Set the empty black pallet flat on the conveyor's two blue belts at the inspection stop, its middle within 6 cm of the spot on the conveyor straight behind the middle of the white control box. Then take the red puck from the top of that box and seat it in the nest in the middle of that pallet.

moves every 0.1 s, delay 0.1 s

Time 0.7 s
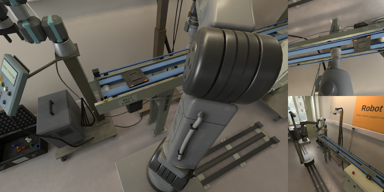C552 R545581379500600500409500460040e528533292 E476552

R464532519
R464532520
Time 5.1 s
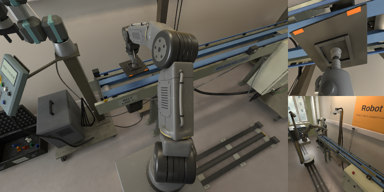C552 R485632411500600500409500460000e520556336 E476552

hold
E498499
E483495
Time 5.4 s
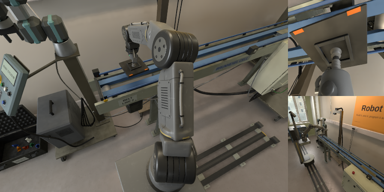C552 R485631411500600500409500460000e520556336 E476552

E461488
E445483
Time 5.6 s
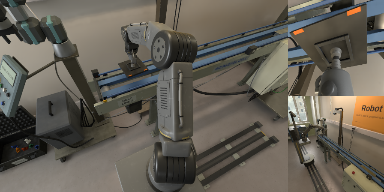C551 R482631411500600500409500458000e519556336 E475552

E449484
hold
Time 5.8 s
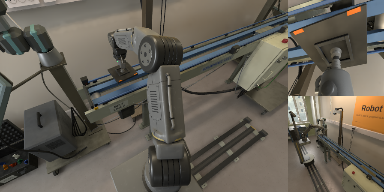C549 R463632408500600500414500448000e507556337 E468550

hold
hold
